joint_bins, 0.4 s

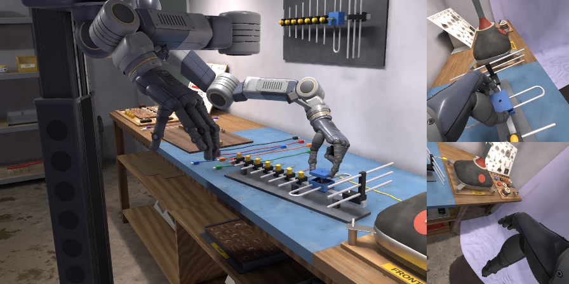R joints 5 88 86 124 -55 -105 -103, 291 -460 264, 0 0 -100, 94 -34 0, 96, tips 15 -12 123, 21 106 124, 4 106 125, -13 107 122, -28 104 102. L joints -2 54 -42 43 65 -59 -21, 592 -89 99, -23 -25 -94, -67 74 -3, 31, tips 15 -14 124, 15 -74 125, 7 -46 63, -10 -42 56, -22 -42 51. Torso joints 581. Base. Camera 412 -1166 452, -9 96 -24, 100 9 -4

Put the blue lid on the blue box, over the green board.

128 128 128 128 128 128 128 255 128 128 128 128 128 128 128 128 128 128 128 128 128 128 128 128 128 121 120 137 136 122 42 128 128 128 128 128 128 128 128 128 128 128 128 128 128 128 128 128 128 128
